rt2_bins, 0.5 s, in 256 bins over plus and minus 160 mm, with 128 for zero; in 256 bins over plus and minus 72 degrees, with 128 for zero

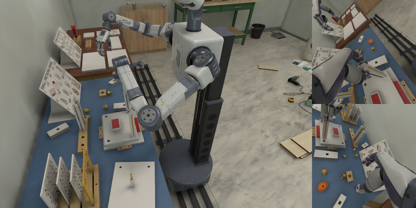R 500 -381 328, 0 0 -100, 65 76 0, 70, tips 16 4 125, 24 90 126, 6 89 125, -10 40 66, -22 39 60. L 425 -52 249, 0 1 -100, -4 100 1, 19, tips 15 -31 123, 23 -65 125, 6 -65 125, -10 -43 56, -22 -42 50. Base. Camera 476 942 895, -18 -76 -63, -97 24 -1

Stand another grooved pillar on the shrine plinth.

0 128 128 128 128 128 128 69 128 128 128 128 128 128 128 128 128 128 128 128 128 128 128 128 126 124 128 128 128 243 127 128 128 128 128 128 128 128 128 128 128 128 128 128 128 128 128 128
